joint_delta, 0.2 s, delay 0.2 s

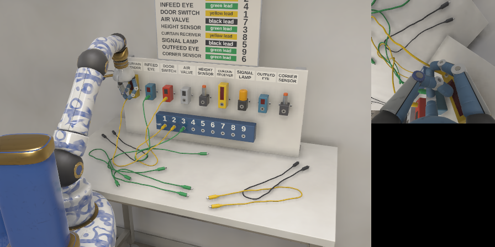R joints 19 38 19 61 -15 74 17, 652 -96 216, 17 -6 -98, 94 -30 18, 13, tips 0 27 100, 7 -3 141, -7 -3 141. Torso joints 510. Base. Camera -887 -382 781, 91 2 -41, 1 -100 -2

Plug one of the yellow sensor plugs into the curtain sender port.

R510453498581493400513498t500501499i486502493m514502493 B500500500
